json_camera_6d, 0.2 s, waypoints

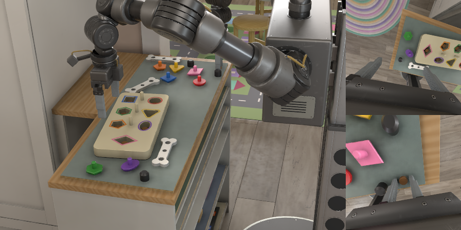R 184 -199 2298, 4 86 51, 25 -50 83, 31. L -176 -33 1581, 4 86 51, 22 -50 84, 110. Base. Camera 1024, -4 -86 -51
{"right": {"position": [0.184, -0.199, 2.298], "rotation": [-0.967, -0.095, 0.235, 0.250, -0.500, 0.829], "gripper": 0.031}, "left": {"position": [-0.176, -0.033, 1.581], "rotation": [-0.976, -0.078, 0.204, 0.215, -0.502, 0.838], "gripper": 0.110}, "base": [0.000, 0.000, 0.000]}

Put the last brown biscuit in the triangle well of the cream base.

{"right": {"position": [0.184, -0.199, 2.298], "rotation": [-0.967, -0.096, 0.235, 0.251, -0.499, 0.829], "gripper": 0.017}, "left": {"position": [-0.175, -0.034, 1.581], "rotation": [-0.976, -0.078, 0.204, 0.215, -0.502, 0.838], "gripper": 0.110}, "base": [0.000, 0.000, 0.000]}
